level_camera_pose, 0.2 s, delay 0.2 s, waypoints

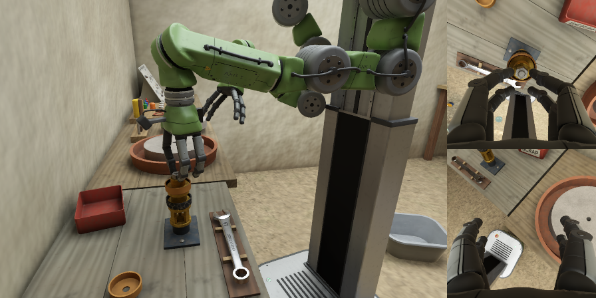R -9 241 937, -29 82 -49, -78 9 62, 126, tips 18 -74 147, 18 74 147, -18 74 147, -18 -74 147. L -90 266 567, 0 100 0, -54 0 84, 24, tips 18 20 147, 18 -20 147, -18 -20 147, -18 20 147. Base. Camera 425, 0 36 93, 100 1 0
R498560484471582451422509562126t500500500i500500500m500500500r500500500 L478566392500600500446500584024t500500500i500500500m500500500r500500500 B500500500

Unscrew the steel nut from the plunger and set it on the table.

L478566391500600500456500590001t501492500i500507500m500507500r500493500
